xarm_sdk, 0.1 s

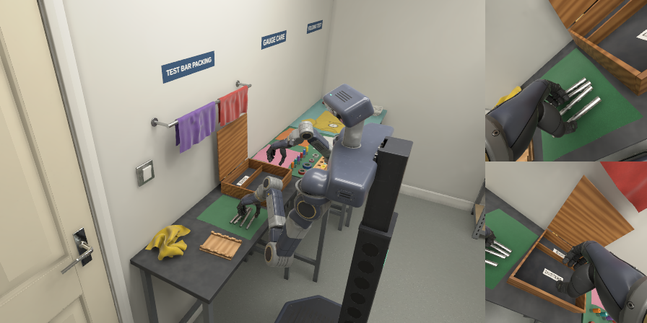R 424 -241 1024, 11 0 -99, 99 0 11, 39, tips 15 20 124, 21 74 125, 4 74 125, -13 74 122, -27 76 110. L 438 -16 840, 0 0 -100, -100 1 0, 47, tips 15 -16 124, 21 -78 125, 4 -78 125, -12 -78 122, -28 -80 109. Base. Camera -173 1129 1831, 44 -76 -48, -86 -50 1
right.set_servo_cartesian([423.5, -240.5, 1023.7, 173.8, -0.1, 90.2])
right.set_gripper_position(343)
right.move_thumb(14.6, 20.1, 124.2)
right.move_index(20.9, 73.7, 125.4)
right.move_middle(4.0, 74.1, 125.1)
right.move_ring(-13.0, 74.1, 121.8)
right.move_little(-27.2, 76.2, 109.5)
left.set_servo_cartesian([438.0, -16.2, 840.3, 179.8, 0.0, -90.4])
left.set_gripper_position(412)
left.move_thumb(14.9, -16.1, 124.5)
left.move_index(21.3, -77.6, 125.2)
left.move_middle(4.1, -77.8, 125.3)
left.move_ring(-12.2, -78.2, 122.0)
left.move_little(-27.6, -80.5, 109.5)
base.move(0.0, 0.0, 0.0)

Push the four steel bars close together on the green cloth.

right.set_servo_cartesian([423.6, -240.6, 1023.6, 173.8, -0.1, 90.2])
right.set_gripper_position(341)
right.move_thumb(14.8, 19.9, 124.2)
right.move_index(20.8, 73.8, 125.3)
right.move_middle(4.0, 74.2, 125.1)
right.move_ring(-12.9, 73.5, 121.8)
right.move_little(-27.2, 76.3, 109.5)
left.set_servo_cartesian([440.9, -17.1, 840.7, 179.7, 0.0, -90.3])
left.set_gripper_position(487)
left.move_thumb(14.9, -10.2, 124.5)
left.move_index(21.3, -82.6, 125.2)
left.move_middle(4.1, -82.8, 125.3)
left.move_ring(-12.2, -83.2, 122.0)
left.move_little(-27.6, -85.5, 109.5)
base.move(0.1, 0.0, 0.0)
